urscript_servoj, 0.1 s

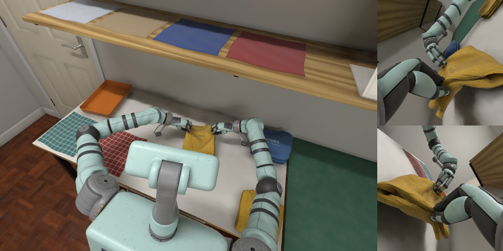R joints 79 27 -30 55 136 -89 -54, 636 4 896, 9 50 -86, -25 85 47, 0, tips 12 29 106, 18 41 105, 4 43 107. L joints 67 68 -49 101 121 -35 -37, 599 130 895, 34 -37 -86, -26 85 -47, 1, tips 12 -29 105, 18 -43 106, 2 -43 107. Torso joints 143. Base. Camera -17 -84 1641, 64 22 -74, 38 -92 5
servoj([1.3823, 0.4710, -0.5320, 0.9524, 2.3735, -1.5566, -0.9355]) # right
rq_move(254) # right
set_thumb([0.012, 0.029, 0.106]) # right
set_index([0.018, 0.041, 0.105]) # right
set_middle([0.004, 0.043, 0.107]) # right
servoj([1.1668, 1.1860, -0.8543, 1.7667, 2.1043, -0.6162, -0.6532]) # left
rq_move(252) # left
set_thumb([0.012, -0.029, 0.105]) # left
set_index([0.018, -0.043, 0.106]) # left
set_middle([0.002, -0.043, 0.107]) # left
set_torso([0.143])
set_base([0.000, 0.000, 0.0000])

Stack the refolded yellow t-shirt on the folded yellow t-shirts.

servoj([1.3856, 0.5257, -0.5605, 1.0480, 2.4024, -1.5288, -0.8792]) # right
rq_move(255) # right
set_thumb([0.019, 0.073, 0.079]) # right
set_index([0.014, 0.014, 0.089]) # right
set_middle([0.005, 0.026, 0.096]) # right
servoj([1.2027, 1.2290, -0.8615, 1.8236, 2.0863, -0.6108, -0.5786]) # left
rq_move(255) # left
set_thumb([0.019, -0.073, 0.078]) # left
set_index([0.015, -0.015, 0.089]) # left
set_middle([0.005, -0.025, 0.097]) # left
set_base([0.000, 0.000, -0.0002])
